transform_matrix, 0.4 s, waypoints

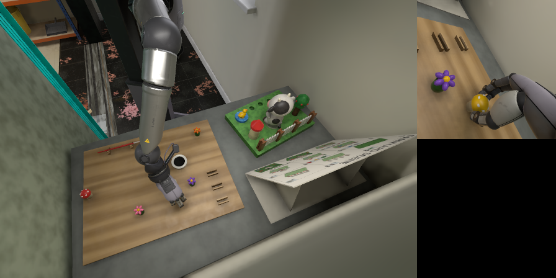R 255 -642 44, 0 0 -100, 74 -68 0, 26, tips 12 18 105, 20 57 106, 5 56 105, -8 34 54. Base. Camera 387 -808 702, -9 53 -84, 98 19 1
matrix: 0.677 0.736 -0.002 0.255 0.736 -0.677 -0.003 -0.642 -0.003 0.001 -1.000 0.044; gripper: 0.026; thumb: 0.012 0.018 0.105; index: 0.020 0.057 0.106; middle: 0.005 0.056 0.105; ring: -0.008 0.034 0.054
base: 0.000 0.000 0.000

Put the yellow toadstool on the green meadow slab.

matrix: 0.677 0.736 -0.002 0.255 0.736 -0.677 -0.003 -0.642 -0.003 0.001 -1.000 0.066; gripper: 0.011; thumb: 0.014 0.031 0.101; index: 0.019 0.048 0.104; middle: 0.005 0.050 0.103; ring: -0.008 0.034 0.051
